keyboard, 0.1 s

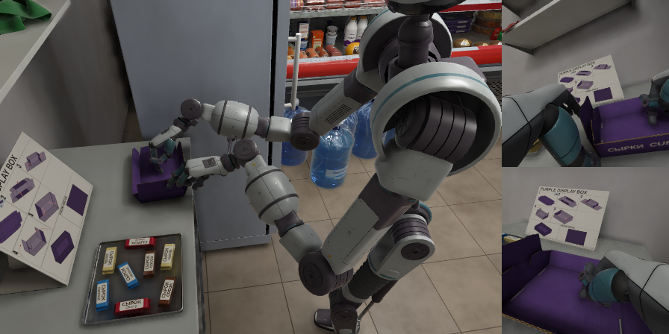R -339 931 1095, -1 89 -46, -97 -13 -22, 0, tips 50 99 104, 29 69 154, 8 43 95. L -237 881 948, -58 81 3, 73 50 45, 53, tips 22 -8 153, 22 -108 155, 8 -54 93. Base. Camera 948, 0 65 76, 100 1 0

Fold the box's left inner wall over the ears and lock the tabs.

R> index 1 0 0 L> a9 s1 j1 x1
